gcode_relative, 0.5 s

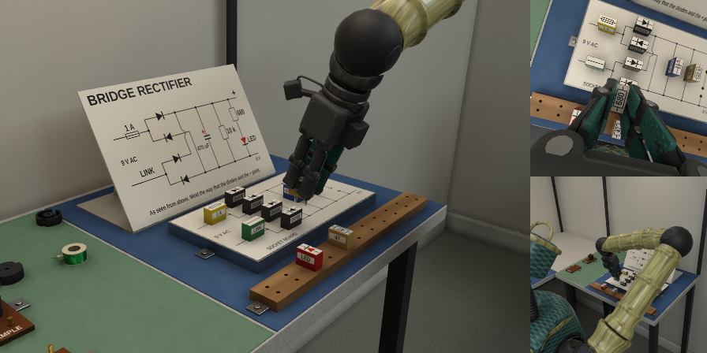R 673 105 98, 37 -3 -93, -8 -100 0, 17. Camera 274 791 410, 53 -77 -36, -82 -58 2

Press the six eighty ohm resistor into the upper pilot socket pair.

G91 G1 X59.8 Y-117.5 Z-1.6 A0.0 B0.0 C0.0 S0.1
